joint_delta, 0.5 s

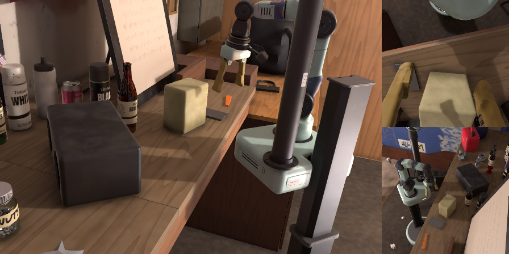R joints -46 -12 107 -4 79 29, 218 141 181, 12 4 -99, -30 95 0, 90. Torso joints 836. Camera -681 726 517, 81 -42 -42, -43 -90 7

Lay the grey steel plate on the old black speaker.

R644497565518383302500
